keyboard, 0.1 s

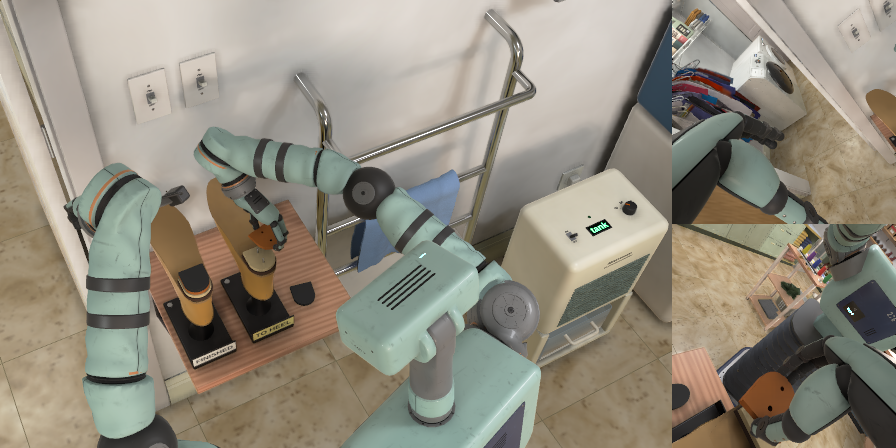R -84 1282 954, 2 100 0, 76 -2 -65, 48, tips 13 9 105, 18 69 105, 3 69 105. L -277 908 659, 0 100 0, 73 0 -68, 81, tips 13 10 103, 18 -89 104, 3 -90 105. Base. Camera 1559, 3 79 61, 100 -4 0

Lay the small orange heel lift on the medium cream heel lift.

R> a3 f2 s5 e4 x15
